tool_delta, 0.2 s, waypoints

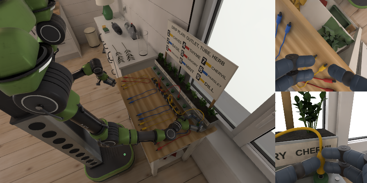R 329 780 378, 100 3 5, 5 -10 -99, 2, tips 0 -10 126, 12 9 130, -12 10 130. L -268 765 718, 49 87 -3, -76 44 48, 18, tips 0 18 129, 12 -17 131, -12 -17 131. Base. Camera 1608, -7 77 64, 100 9 0

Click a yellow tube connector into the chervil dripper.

R496500500500499501498t500513491i500488492m500486492 L500500500500499500501t500500500i500500500m500499500 B500501500
